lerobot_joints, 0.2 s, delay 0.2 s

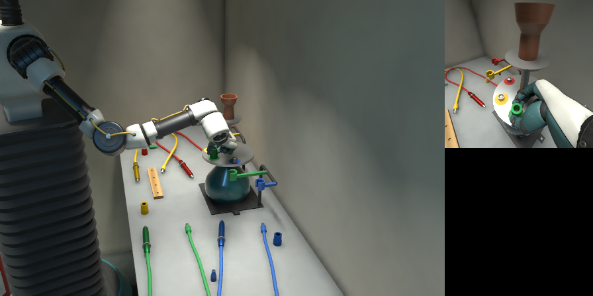R joints 30 40 73 76 -80 -10, 530 -380 222, -13 53 -84, 98 22 -1, 21, tips 14 26 124, 24 60 126, 7 63 126, -10 40 66, -21 39 59. Torso joints 432. Base. Camera -152 -1603 922, 45 77 -44, 87 -50 1
{"j1.pos": 29.7, "j2.pos": 39.7, "j3.pos": 73.4, "j4.pos": 75.7, "j5.pos": -80.2, "j6.pos": -9.7, "grip.pos": 22, "thumb_x.pos": 14.4, "thumb_y.pos": 25.8, "thumb_z.pos": 124.3, "index_x.pos": 24.3, "index_y.pos": 60.2, "index_z.pos": 126.3, "middle_x.pos": 6.6, "middle_y.pos": 62.8, "middle_z.pos": 126.1, "ring_x.pos": -9.8, "ring_y.pos": 39.9, "ring_z.pos": 65.8, "little_x.pos": -21.1, "little_y.pos": 38.6, "little_z.pos": 59.4, "t1.pos": 431.7, "forward.pos": 0.0, "left.pos": 0.0, "turn_left.pos": 0.0}

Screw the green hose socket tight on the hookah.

{"j1.pos": 9.8, "j2.pos": 41.7, "j3.pos": 98.5, "j4.pos": 51.4, "j5.pos": -58.9, "j6.pos": 35.9, "grip.pos": 2, "thumb_x.pos": 17.5, "thumb_y.pos": 49.1, "thumb_z.pos": 118.1, "index_x.pos": 22.0, "index_y.pos": 49.7, "index_z.pos": 122.3, "middle_x.pos": 5.6, "middle_y.pos": 51.8, "middle_z.pos": 121.4, "ring_x.pos": -9.8, "ring_y.pos": 39.9, "ring_z.pos": 62.8, "little_x.pos": -20.1, "little_y.pos": 38.6, "little_z.pos": 56.4, "t1.pos": 431.7, "forward.pos": 0.0, "left.pos": 0.1, "turn_left.pos": 0.0}
